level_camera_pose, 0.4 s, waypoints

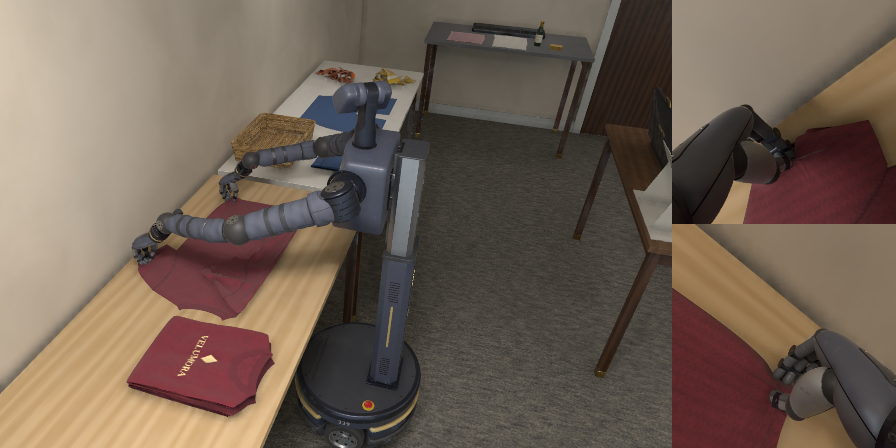R -412 1238 2000, 0 100 0, -96 0 27, 13, tips 14 28 125, 21 57 125, 4 57 125, -12 62 121, -27 60 110. L -633 1238 1569, -4 100 1, 96 5 -28, 0, tips 12 -43 124, 21 -52 126, 5 -51 126, -13 -47 121, -28 -49 109. Base. Camera 1254, 2 56 83, 100 -4 0
R397810750500600500404500527013t500500500i500500500m500500500r500500500l500500500 L342810642496600501596505472000t500500500i500500500m500500500r500500500l500500500 B500500500

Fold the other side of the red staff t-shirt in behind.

R398811750500600500404500527006t501500500i500491500m500491500r500494500l500490500 L342811642496600501596504472000t508467482i497523489m500510494
